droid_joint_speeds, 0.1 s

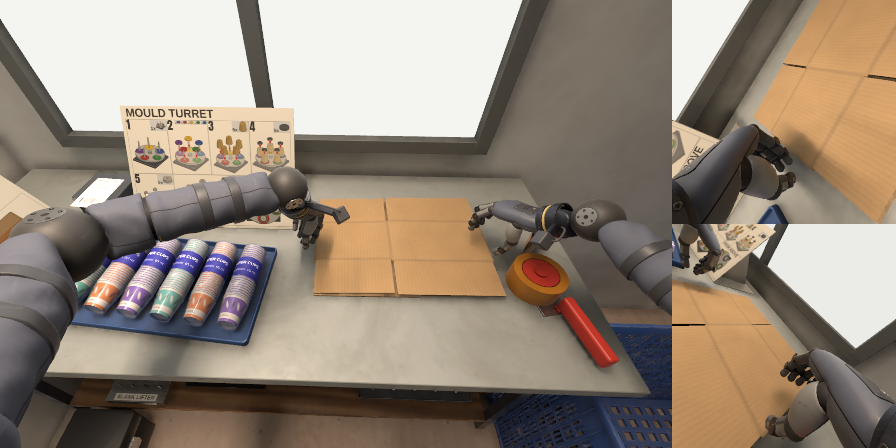R joints 46 53 -50 78 90 -42 -28, 636 -309 848, 14 17 -97, 81 54 21, 59, tips 15 10 124, 21 83 125, 4 84 125, -12 83 122, -28 85 109. L joints 74 27 -89 82 55 -64 40, 613 100 832, -14 16 -98, -93 32 19, 8, tips 15 -36 125, 21 -60 125, 4 -58 125, -12 -58 122, -28 -60 109. Torso joints 679. Base. Head 4 46. Camera 130 5 1392, 70 4 -72, 6 -100 0

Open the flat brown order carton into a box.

[0.02, -0.41, 0.39, -0.98, 0.82, -0.36, -1.65, 0.39, 0.000, 0.000, 0.000, 0.000, 0.000, 0.000, 0.000, 0.000, 0.000, 0.000, 0.000, 0.000, 0.000, 0.000, 0.000, 0.07, -0.04, -0.18, -0.15, -0.01, 0.05, 0.09, 1.00, 0.000, -0.016, 0.000, 0.000, 0.016, 0.001, 0.000, 0.015, 0.001, 0.000, 0.016, 0.000, -0.001, 0.016, 0.000, 0.005, 0.000, 0.000, 0.00, 0.00, 0.00]
